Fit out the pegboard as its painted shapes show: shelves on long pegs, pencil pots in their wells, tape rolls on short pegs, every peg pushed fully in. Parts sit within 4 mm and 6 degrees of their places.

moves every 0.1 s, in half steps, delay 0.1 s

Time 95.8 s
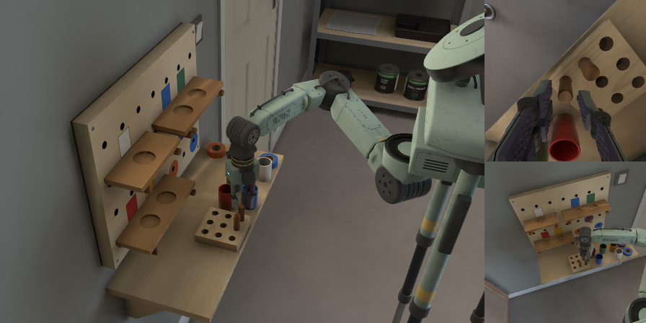C537 R504750533500600500411500454031e570690594

R500526500500500500469
R500512500
R500504500
hold
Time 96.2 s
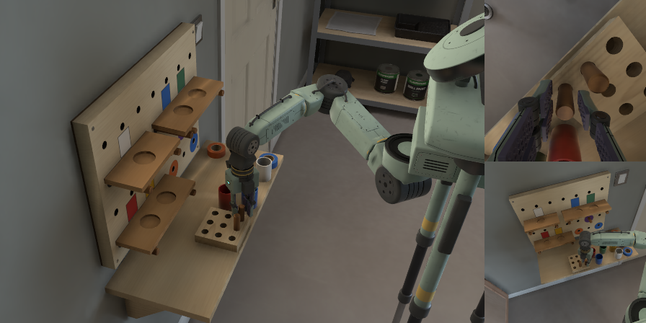C537 R504756532500600500411500454028e569692595

hold
hold
hold
hold
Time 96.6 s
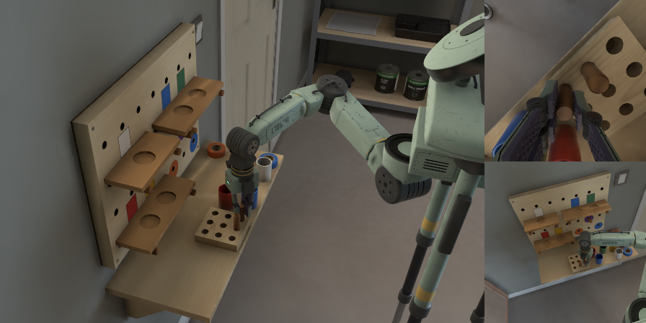C537 R504756533500600500411500454017e569692595

R500498500
R500484500
R500468500
R500448500
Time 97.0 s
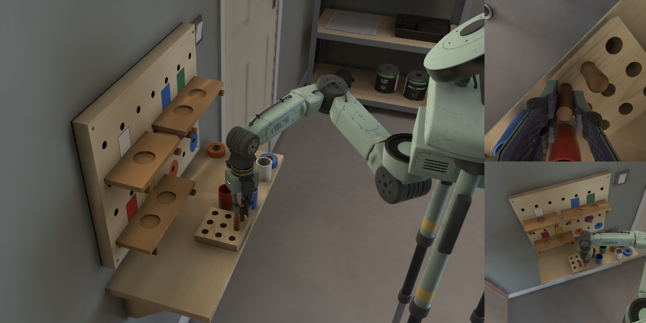C537 R504755532500600500411500454017e569692595

R498436501501500504500e511466496
R491444505507500519500e523462500
R483462511512500538500e539468507
R468474518517500553500e550476514
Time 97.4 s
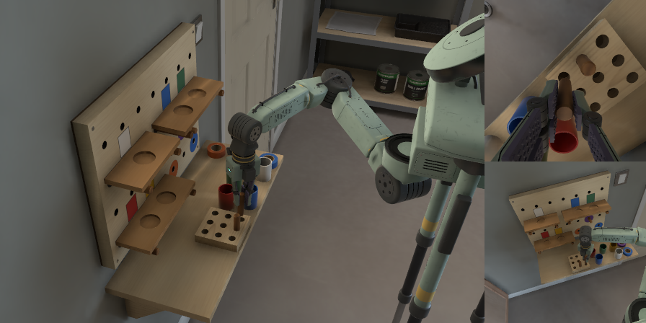C537 R503744533495600502411496454017e572686594

R460476523521500563500e552482515
R453482528523500568500e549492516
R451486529521500569500e542502516
R451492529521500569500
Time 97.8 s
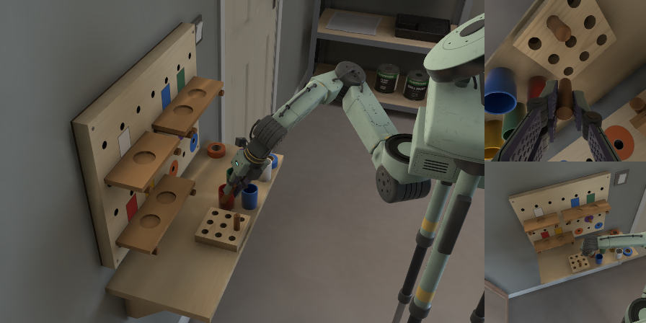C537 R495739538454588516419466452017e582682597

R449496529521500569500
R447498530524498570500
R447500530523498568500
R445500529520500567500
